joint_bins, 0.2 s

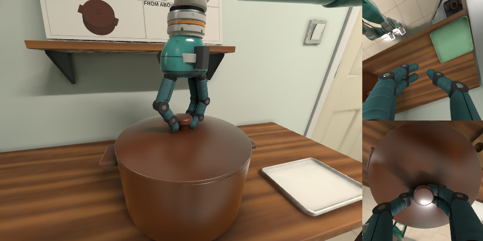R joints 86 46 -66 100 88 -92 134, 453 -89 167, 1 3 -100, 45 -89 -2, 19, tips 0 -20 144, 12 16 145, -12 15 144. L joints 72 87 -55 117 -81 91 110, 389 322 208, 0 -1 -100, 47 88 -1, 16, tips 0 17 146, 12 -16 147, -12 -16 146. Torso joints 483. Base. Head -14 22. Camera 198 -23 276, 90 -23 -37, -24 -97 0

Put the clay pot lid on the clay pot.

129 128 128 127 128 128 128 8 128 128 128 128 128 128 128 128 128 128 128 128 128 128 128 128 32 128 128 128 128 128 128 128 128 128 128 128 128 128 128 128
